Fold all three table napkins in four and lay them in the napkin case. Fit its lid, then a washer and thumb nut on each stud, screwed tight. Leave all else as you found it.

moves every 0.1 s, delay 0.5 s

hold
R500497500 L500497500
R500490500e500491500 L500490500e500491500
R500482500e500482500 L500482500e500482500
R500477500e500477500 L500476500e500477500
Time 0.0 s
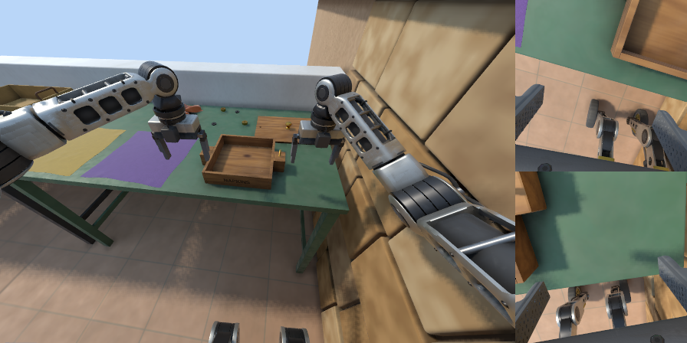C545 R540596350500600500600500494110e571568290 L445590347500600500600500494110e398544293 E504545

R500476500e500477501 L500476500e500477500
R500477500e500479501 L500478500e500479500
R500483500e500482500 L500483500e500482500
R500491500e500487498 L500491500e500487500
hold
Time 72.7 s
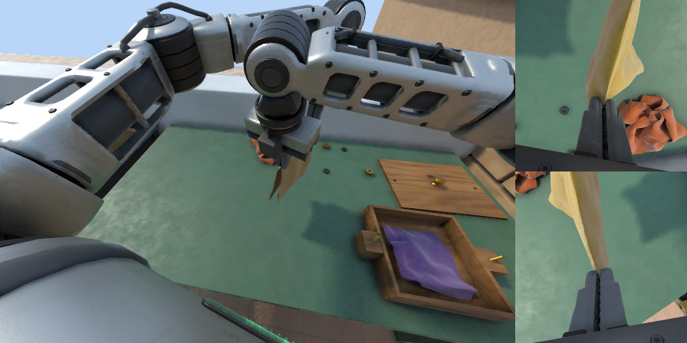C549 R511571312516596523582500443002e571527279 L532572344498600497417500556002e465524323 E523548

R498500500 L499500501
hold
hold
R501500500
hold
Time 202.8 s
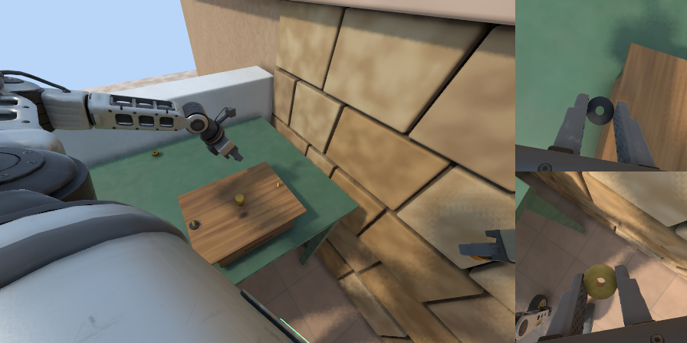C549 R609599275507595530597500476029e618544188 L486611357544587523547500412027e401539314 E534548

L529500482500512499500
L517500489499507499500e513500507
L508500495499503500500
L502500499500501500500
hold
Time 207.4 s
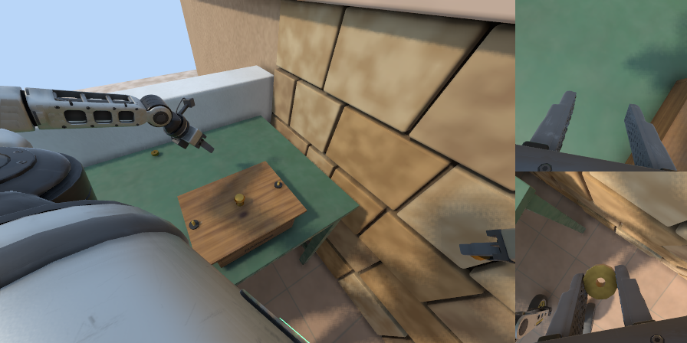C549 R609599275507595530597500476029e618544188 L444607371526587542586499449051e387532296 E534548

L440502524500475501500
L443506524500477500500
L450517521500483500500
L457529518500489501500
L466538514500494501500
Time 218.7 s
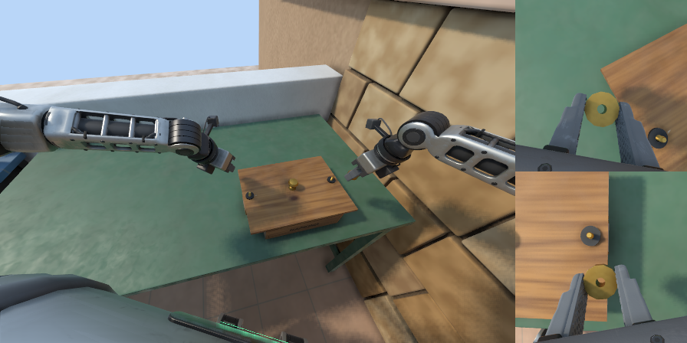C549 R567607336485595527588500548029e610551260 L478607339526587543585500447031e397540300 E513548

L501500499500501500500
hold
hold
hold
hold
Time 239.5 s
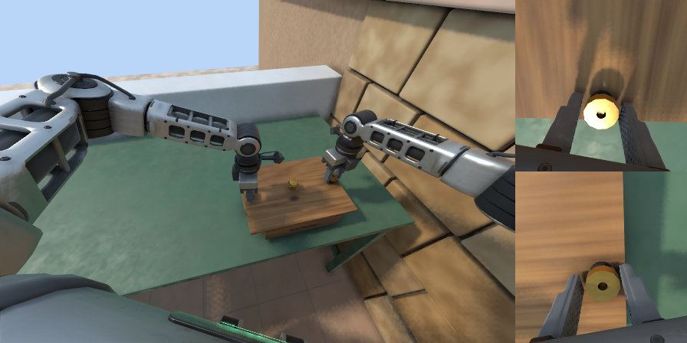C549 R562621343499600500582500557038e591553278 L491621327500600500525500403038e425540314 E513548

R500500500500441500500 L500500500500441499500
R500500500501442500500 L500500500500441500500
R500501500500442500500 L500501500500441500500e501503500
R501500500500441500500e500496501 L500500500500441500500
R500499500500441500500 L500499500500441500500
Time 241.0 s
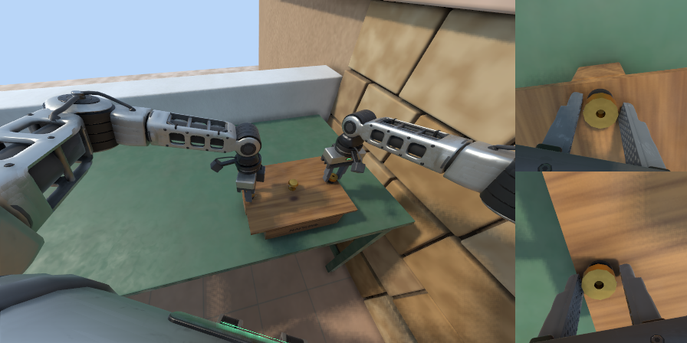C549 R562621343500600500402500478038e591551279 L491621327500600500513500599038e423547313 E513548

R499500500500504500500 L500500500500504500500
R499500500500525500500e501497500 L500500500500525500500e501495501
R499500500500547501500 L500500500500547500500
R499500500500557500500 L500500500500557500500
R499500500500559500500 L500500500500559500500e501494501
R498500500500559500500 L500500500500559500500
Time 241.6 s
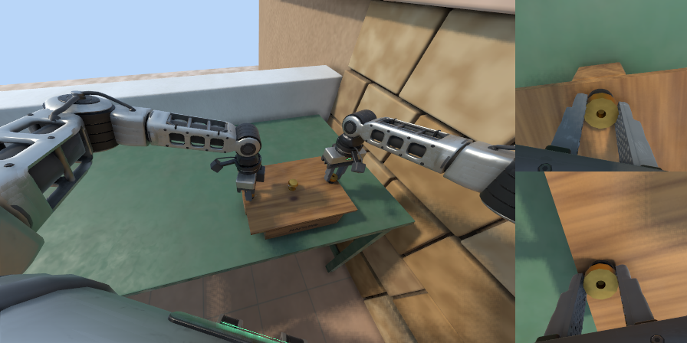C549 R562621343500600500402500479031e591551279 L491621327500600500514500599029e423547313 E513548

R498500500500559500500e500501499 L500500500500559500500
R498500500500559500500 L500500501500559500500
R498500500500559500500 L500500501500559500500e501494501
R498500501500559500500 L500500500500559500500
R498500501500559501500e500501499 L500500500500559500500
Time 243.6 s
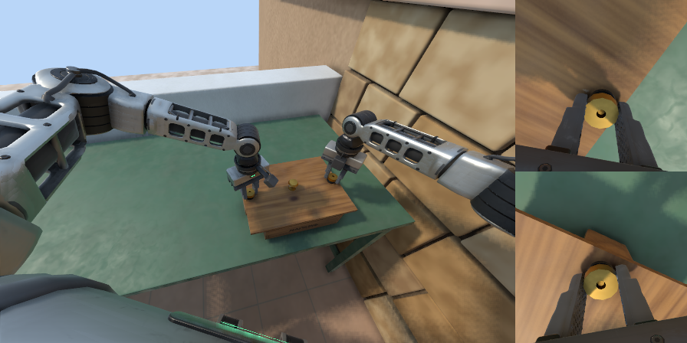C549 R562622343500600500562500422031e590556277 L491622327500600500405500468029e426538315 E513548

R499500501500555500500 L500500500500555500500
R499500501500534500500 L500500500500534500500
R499500500500512500500 L500500500500512500500
hold
hold
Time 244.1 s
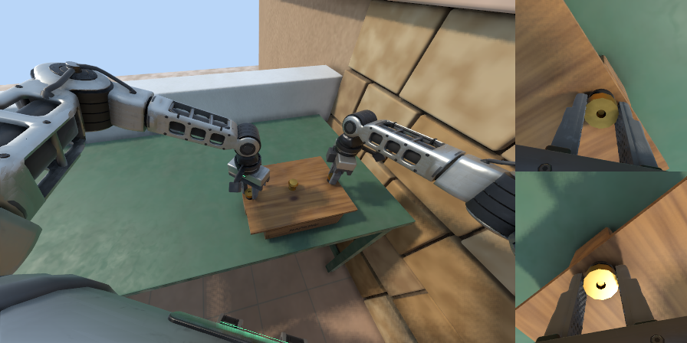C549 R562621343500600500458500409031e590558277 L491621327500600500430500571029e427536315 E513548

R499500500501499500510 L500500500500500500510
R499500500501499500507 L500500500500500500509
R501500500500500500500
hold
R500500500500496500500 L500500500500496500500
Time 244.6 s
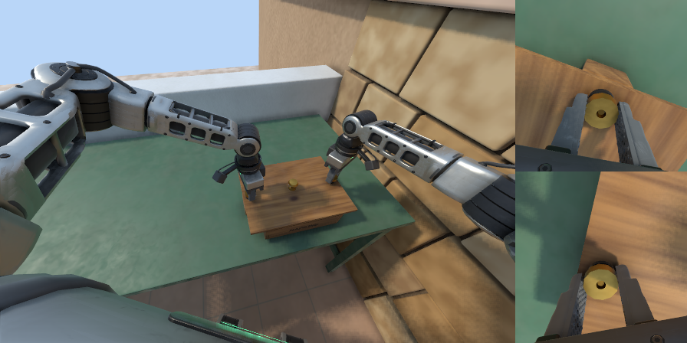C549 R562621343500600500424500435031e589559277 L491621327500600500464500593029e427536315 E513548

R500500500500475500500 L500500500500475500500e500499500
R500500500500453500500 L500500500500453500500
R501500500500444500500 L500500500500443500500
R501500500500442500500e501493502 L499500500500441500500e499501501
R500500501500441500500 L500500500500441500500
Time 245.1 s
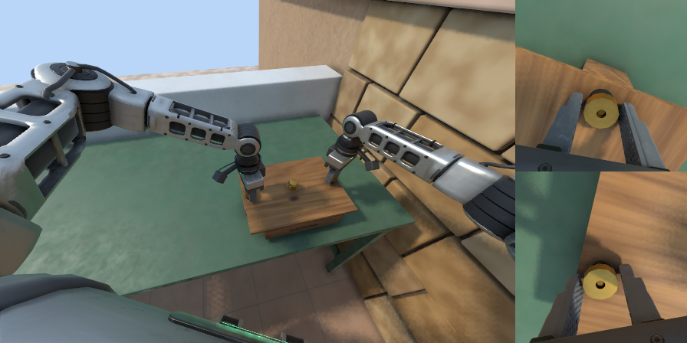C549 R562621343500600500425500434038e590559277 L491621327500600500464500593038e427536315 E513548

R500500500500441500500 L500500500500442500500
R500500500500441500500 L500500500500441500500e500501500
R500499500500441500500 L500500500500441500500
R500500500500441500500e501494501 L501500500500441500500
R500500500500441500500 L500500500500441500500
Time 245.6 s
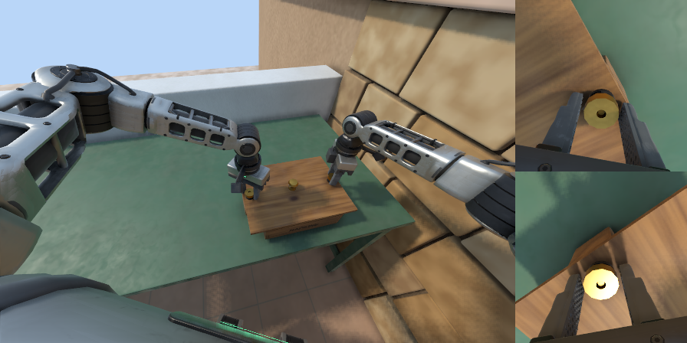C549 R562621343500600500506500400038e590556277 L491622327500600500404500528038e426537315 E513548

R500500500500441500500 L500500500500441500500
R500500500500441500500 L500500500500441500500e500501500
R500500500500441500500 L500500500500441500500
R500500500500441500500e501495500 L500500500500441500500
R500500500500442500500 L500500500499441500500
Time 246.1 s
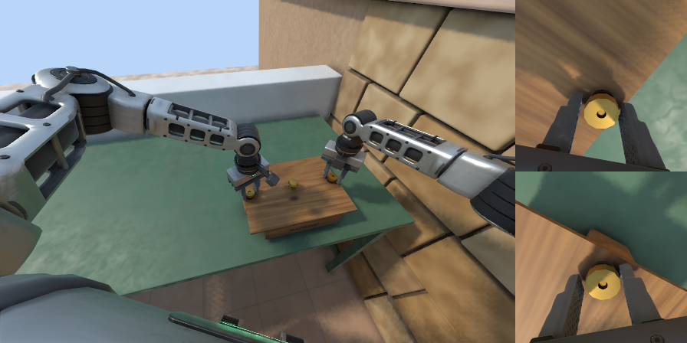C549 R562621343500600500592500462038e590554278 L491621327500600500432500426038e426539315 E513548

R500500500500442500500 L500500500500442500500
R500500500500441500500 L500500500500442500500e498504499
R500500500500441500500 L500500500500441500500
R500500500500441500500 L499500500500441500500e500501500
R500500500500441500500e501496501 L500500500500441500500
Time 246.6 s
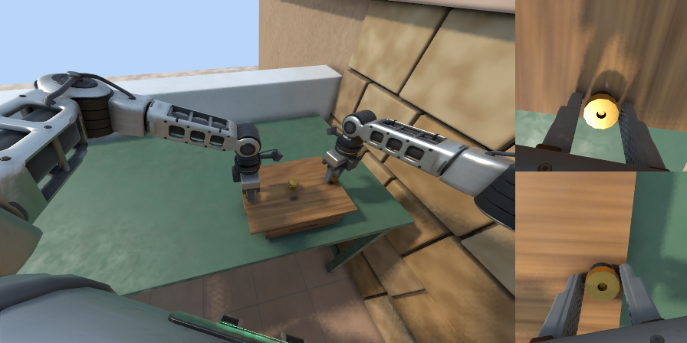C549 R562621343500600500575500566038e591553278 L491621327500600500536500407038e425541314 E513548

R500500500501441500500 L500500500500441500500
R500500500500441500500 L500500500500441500500
R500500500500441500500 L500500500500441500500
R500500500500441500500e500496501 L500500500500441500500e498503499
R500500500500441500500 L500500500500441500500
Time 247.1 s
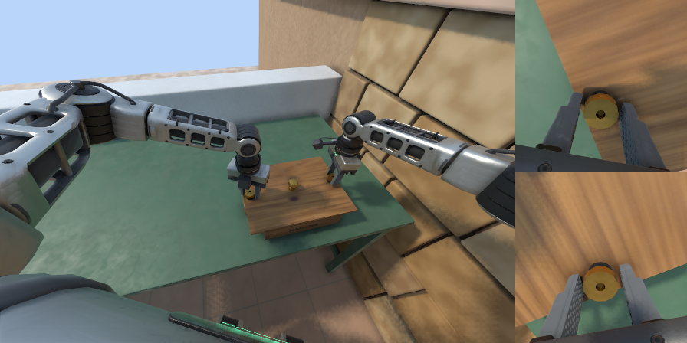C549 R562621343500600500474500597038e591552279 L491621327500600500600500491038e425542314 E513548

R500499500500445500500 L500500500500445500500
R500500500500466500500 L500501500500466500500
R500501500500488500500 L500500500501488500500
hold
hold
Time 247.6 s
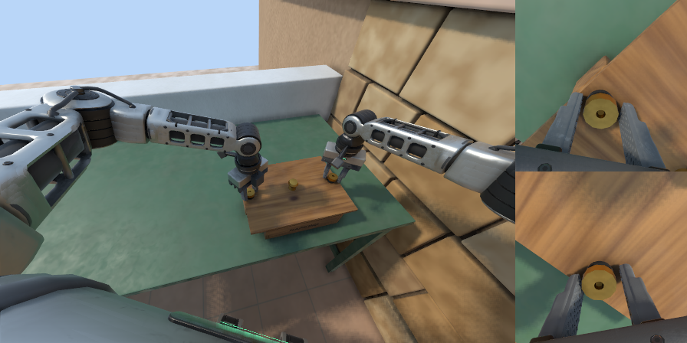C549 R562621343500600500402500519038e591550279 L491621327500600500552500585038e424545313 E513548

R500499500500501500462 L500500500500500500462
hold
hold
hold
R499500500500504500500 L500500500500505500500
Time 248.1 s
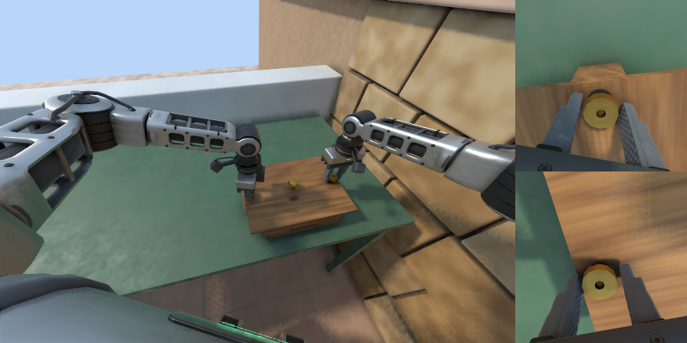C549 R562621343500600500403500478038e591551279 L491621327500600500513500599038e423546313 E513548

R499500500500524500500 L500500500500525500500e501496501
R499500500500546500500e500499500 L500500500500547500500
R499500500500557500500 L500500500500557500500
R499500500500560500500 L500500500500559500500e501494501
R499500500500560500500 L500500500500559500500
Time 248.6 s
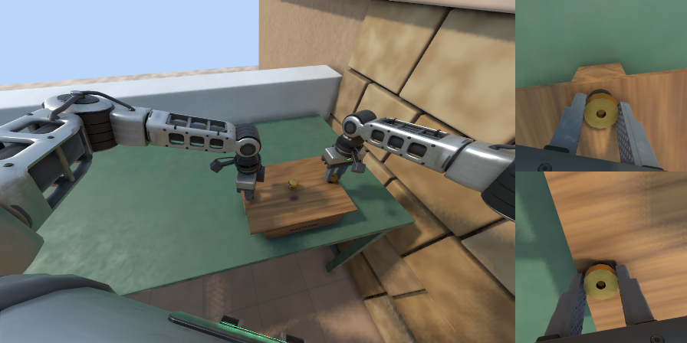C549 R562621343500600500402500481031e591551279 L491621327500600500515500599031e423546313 E513548

R499500500500559500500 L500500500500559500500
R498500500500559500500e500501500 L500500500500559500500e503494502
R498500501500560500500 L500500500500559500500
R498500501500560500500 L500500500500559500500
R498500501500559500500 L500500500500559500500e503496501
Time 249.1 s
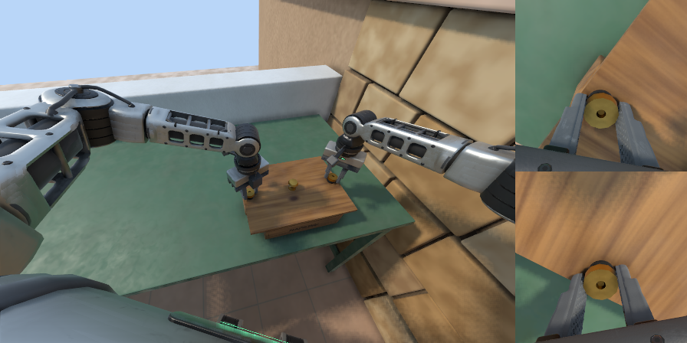C549 R563622343500600500431500572031e591551278 L491622327500600500592500540031e424544314 E513548

R498500501500559500500 L500500500500559500500
R498500501501560500500 L500500500500559500500
R498500501501560500500e500501500 L500500500500559500500e503495501
R498500502501560501500 L500500500500559500500
R498500502501559500500 L500500500500559500500
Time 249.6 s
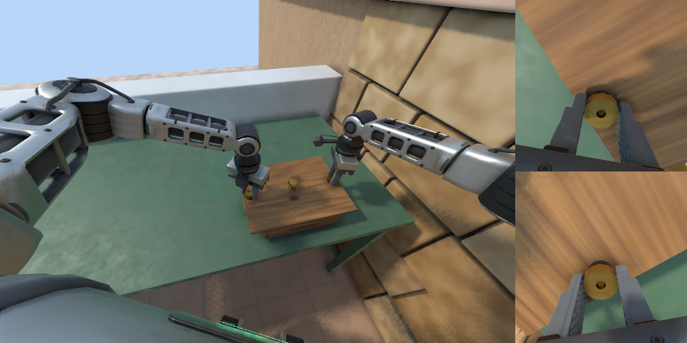C549 R563622343500600500534500594031e591553278 L491621327500600500576500435031e424541314 E513548

R499500502501559500500 L501500500500559500500e503497501
R499500502501560500500e500501500 L501500500500559500500
R499500502501560500500 L500500500500560500500
R499500502500559500500 L500500500500560500500e500497500
R499500502500559500500 L500500500500559500500
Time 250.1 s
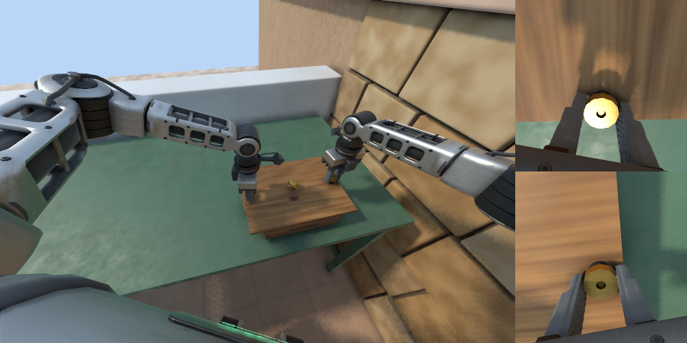C549 R563622343500600500599500511031e590554278 L491622327500600500476500403031e425540314 E513548

R499500501501560500500 L500500500500559500500e503496501
R500500501501560500500 L500500500500559500500
R500500501500560500500e500503499 L500500500500559500500
R499500501500559500500 L500500500500559500500
R500500501500559500500 L500500500500559500500e500497500
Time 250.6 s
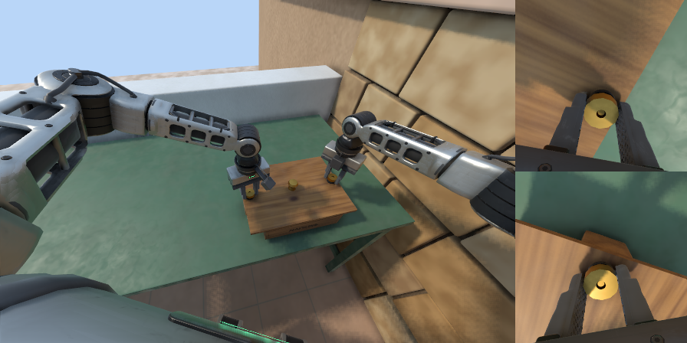C549 R562623343500600499554500416031e590556278 L491623327500600500402500480031e426539315 E513548

R500500501500555500500 L500500500500555500500
R500500501500534500500 L500500500500534500500
R499500501500512500500 L500500500500512500500
hold
hold
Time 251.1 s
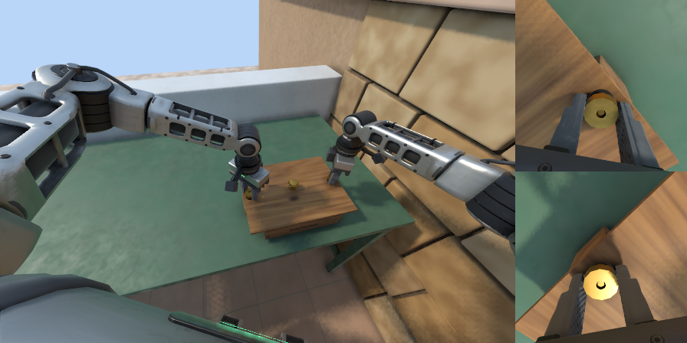C549 R562622343500600500448500415031e590558277 L491622327500600500438500579031e427537315 E513548

R499500500501500500510 L500500500500500500510
R499500500501500500507 L500500500500500500507
R500500500
R501500500
R501500500500495500500 L500500500500496500500
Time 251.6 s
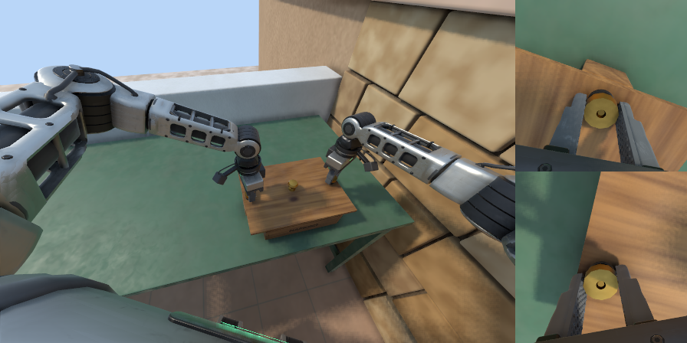C549 R562623343500600500424500435031e589559277 L491623327500600500465500594031e427537315 E513548

R500500500500475500500 L500500500500476500500e500499500
R500500500500454500500 L500500500500454500500
R500500500500445500500 L500500500500445500500e499500500
R500500500500443500500e502496503 L500501500500443500500
R500500500500443500500 L500500500500442500500
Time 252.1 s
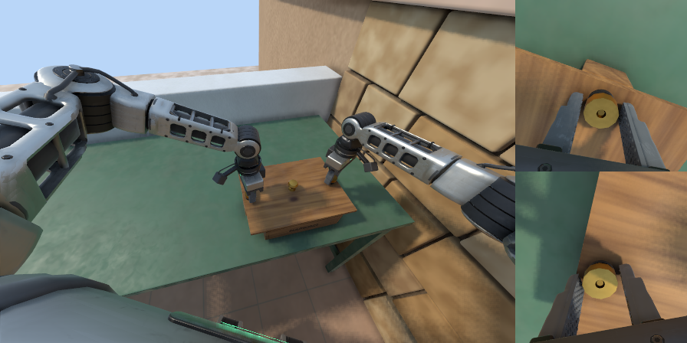C549 R562623343500600500426500433038e590559276 L491623327500600500463500593038e427537315 E513548

R501499500500443500500 L500499500500442500500
R500500499500443500500 L500500500500443500500e500501500
R500500500500442500500 L500501500500443500500
R500500500500442500500e500494502 L500500500500443500500
R500500500500443500500 L500500500500442500500
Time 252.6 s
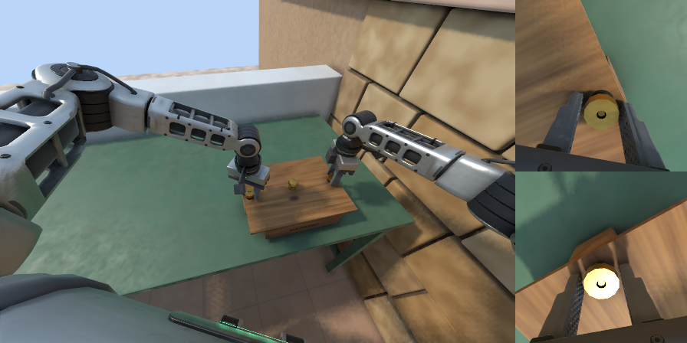C549 R562621343500600500515500401038e590556277 L491622327500600500402500521038e426537315 E513548

R500500500500443500500 L500500500500442500500
R500501500500443500500 L500500500500443500500e500501500
R500500501501443500500 L500500500500443500500
R500499500501442500500e501495502 L500500500500443500500
R500499500500442500500 L500500500500443500500
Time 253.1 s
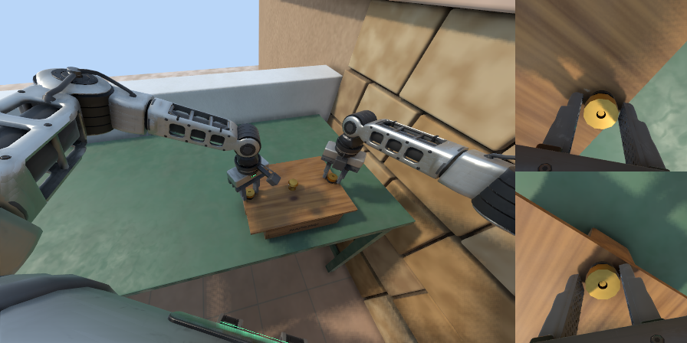C549 R562622343500600500594500467038e591554278 L491622327500600500436500423038e426539315 E513548

R500500500500443500500 L500500500500442500500
R500501500500443500500 L500500500500442500500e498504499
R500501500500442500500 L500500500500443500500
R500500500500442500500 L500500500500443500500e500501500
R500500500501447500500e501496502 L500500500500446500500
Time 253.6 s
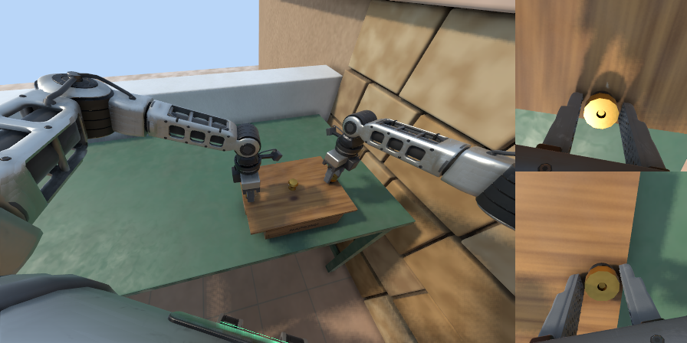C549 R562621343500600500573500568038e591553278 L491622327500600500538500407038e425540314 E513548

R500499500501467500500 L501500500500467500500
R500499500500488500500 L500500500500488500500
L500500500
hold
R500501500500501500463 L500500500500501500462
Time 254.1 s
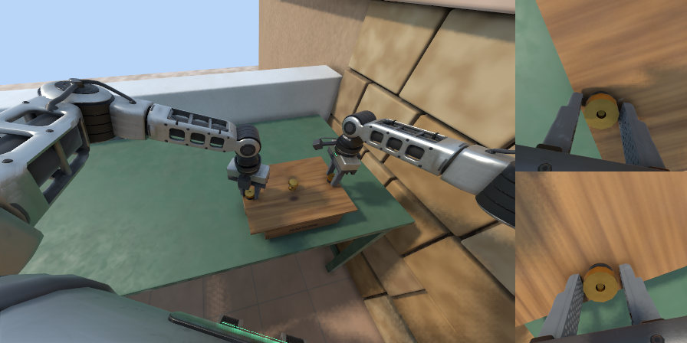C549 R562622343500600500476500597038e591552278 L491621327500600500599500488038e425542314 E513548

R501500500
L499500500
hold
R500500501500503500500 L500500500500504500500
R500500501500522500500 L500500500500522500500
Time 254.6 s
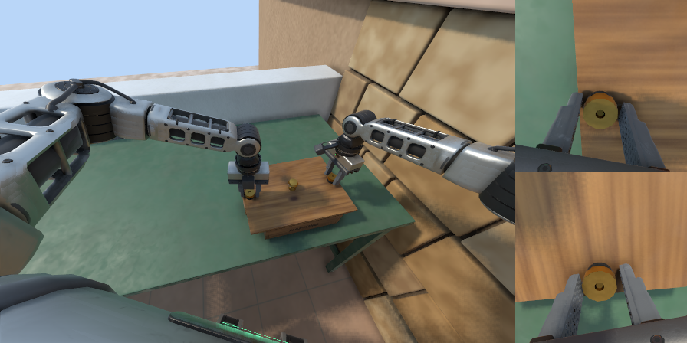C549 R562622343500600500466500594035e591551279 L491622327500600500600500499038e425542314 E513548

R500500501500543500500 L500500500500542500500
R500500500500552500500 L500500500500552500500
R500500500500554500500e500500500 L500500500500554500500e501495501
R500500500500554500500 L500500500500553500500
R500500500500554500500 L500500500500553500500
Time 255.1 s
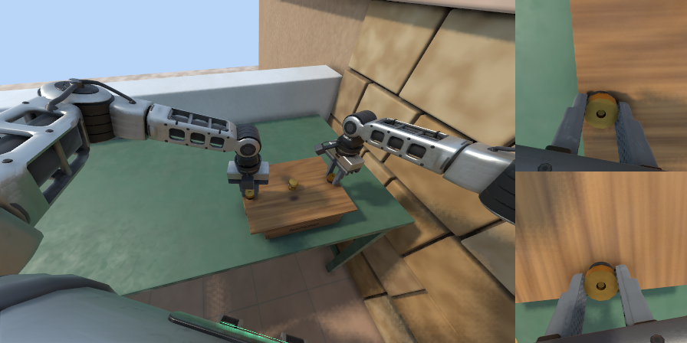C549 R563622343500600499480500598029e591552278 L491622327500600500599500484029e424542314 E513548

R500500500500554500500 L500500500500554500500e502495501
R500500500500554500500 L500500500500554500500
R500500500500554500500e499501502 L500500500500553500500
R500500500500554500500 L500500500500553500500
R500500500499553500500 L500500500500554500500
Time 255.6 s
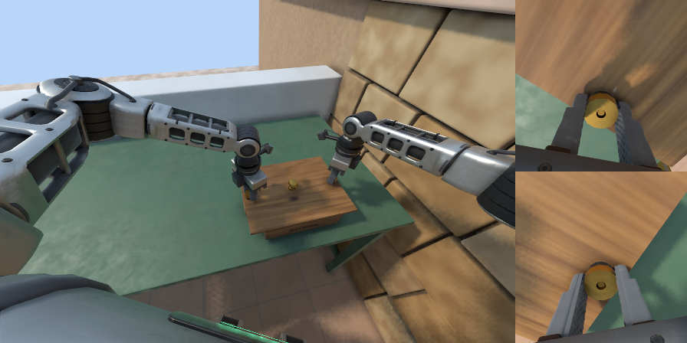C549 R563622343499600500571500570029e591553278 L491622327500600500541500409029e425541314 E513548

R500500500499553500500 L500500500500554500500e503496501
R500500500500554500500 L500500500500555500500
R500500500500555500500e500500500 L500500500500556500500
R500500500500557500500 L500500500500557500500
R500500500500557500500 L500500500500556500500
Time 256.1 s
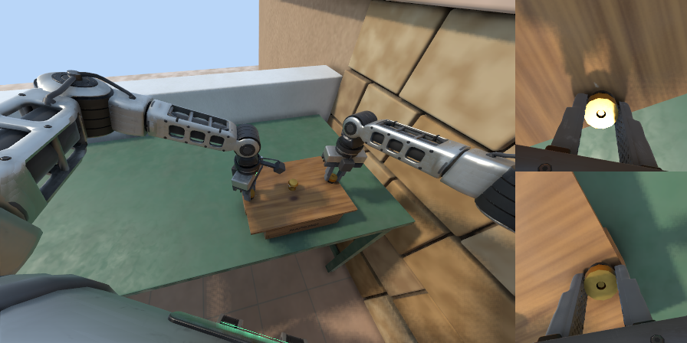C549 R563622343500600500597500477029e591555278 L491622327500600500445500416029e425539314 E513548

R499500500500556500500 L500500500500555500500e503495501
R500500500500555500500 L500500500500554500500
R500500500500555501500 L500500499500555500500
R501500500500552500500e500502499 L500500500500552500500
R500500500500533500500 L500500500500533500500
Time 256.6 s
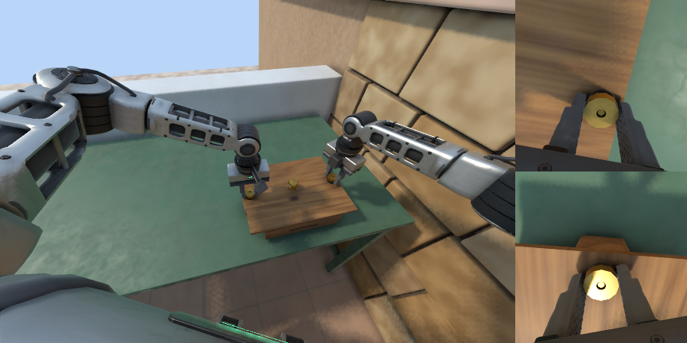C549 R562622343500600500532500405031e590556277 L491622327500600500400500503030e426538315 E513548

R500500500500512500500
hold
hold
R500500500500514500500 L500500500500516500500
R500500500500526500500 L500500500500528500500
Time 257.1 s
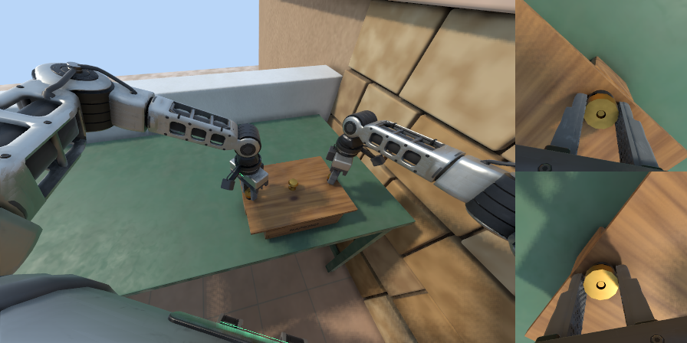C549 R562622343500600500447500415030e590558277 L491622327500600500437500578030e427536315 E513548

R500500500500521500500 L499500500500522500500e499495500
R500500500500510500500
L500500500
L500500500500501500500
R500500500500502500520 L500500500500501500519
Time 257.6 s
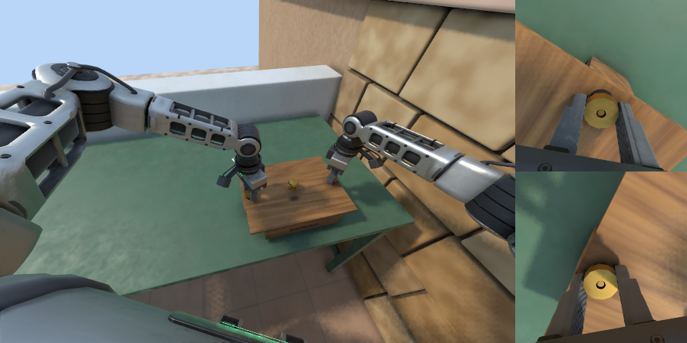C549 R562622343500600500432500427031e590558277 L491622327500600500455500589031e427536315 E513548

L500499500
R500498500 L500497500
R500491500 L500491500
R501482499 L499483499
R504470497 L495471498
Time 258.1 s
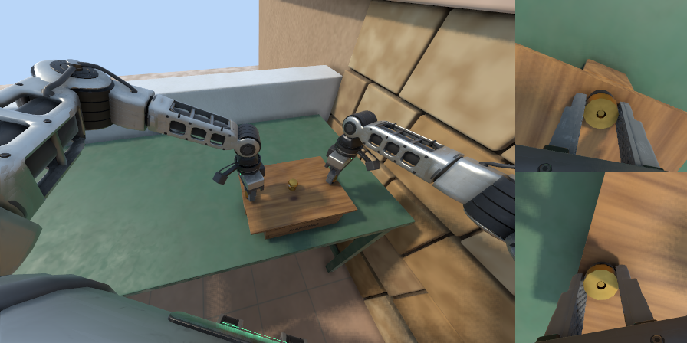C549 R562622343500600500427500432030e590559277 L491622327500600500461500592031e427536315 E513548

R506460494e514481497 L491461497
R508456491 L488456496
R510458490 L486457496500500500500
R509468492 L489468497
R506480495 L493481498
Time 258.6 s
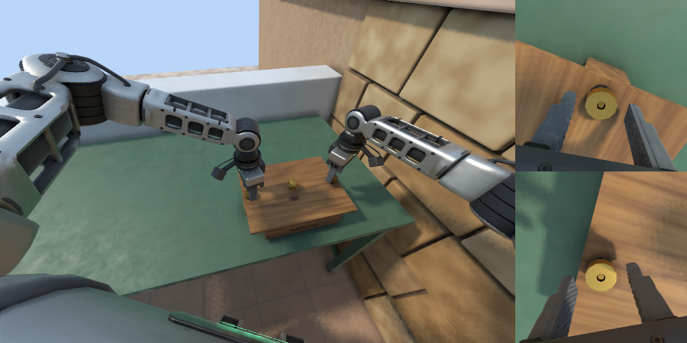C549 R563614342500600500426500433050e592556276 L490614326500600500462500592050e424532314 E513548

R502491498 L497492499
L499497500
hold
R500501500
hold
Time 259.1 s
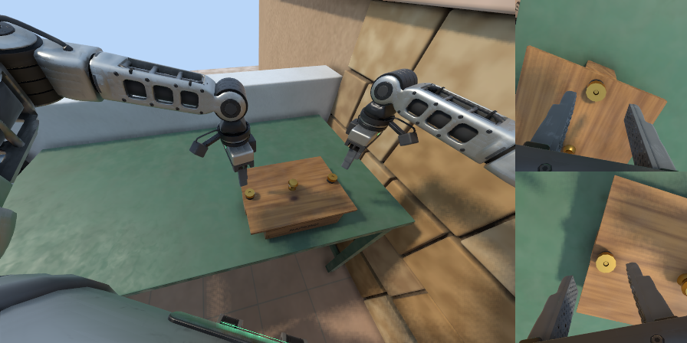C549 R568595338500600500426500433050e599548273 L484595324500600500462500592050e416523311 E513548

hold
hold
R501501500
hold
hold
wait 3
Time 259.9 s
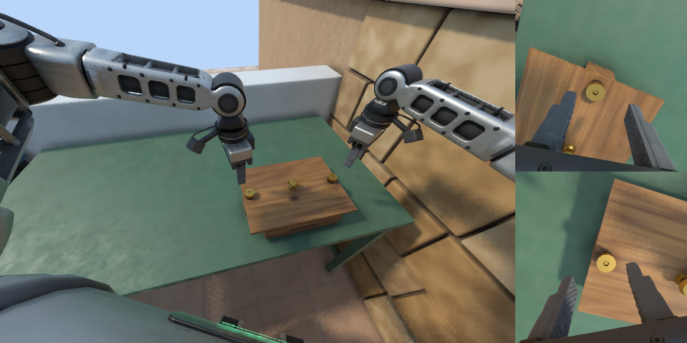C549 R568594338500600500426500433050e599547273 L484594324500600500462500592050e415522310 E513548

hold
hold
hold
hold
hold
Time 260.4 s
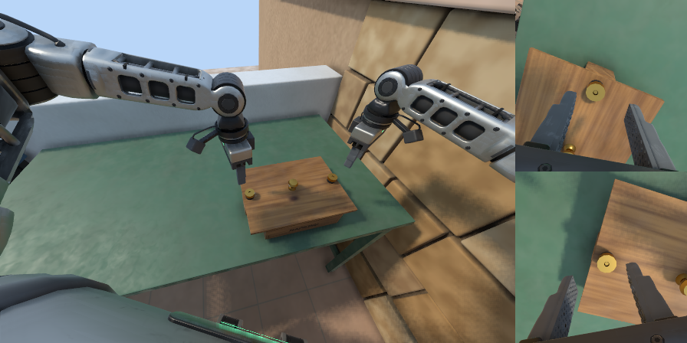C549 R568595338500600500426500433050e599548273 L484594324500600500462500592050e415523310 E513548

hold
hold
hold
hold
hold
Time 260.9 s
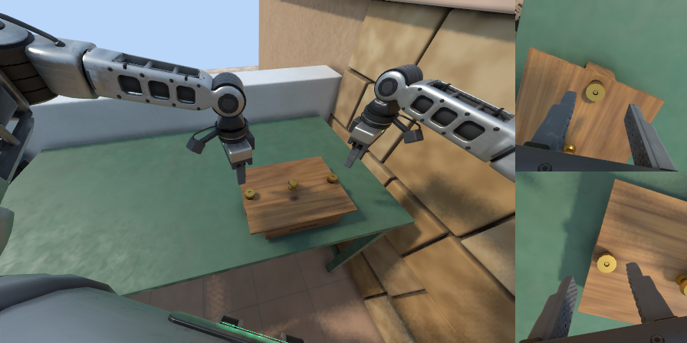C549 R568595338500600500426500433050e599548273 L484594324500600500462500592050e415523310 E513548

done
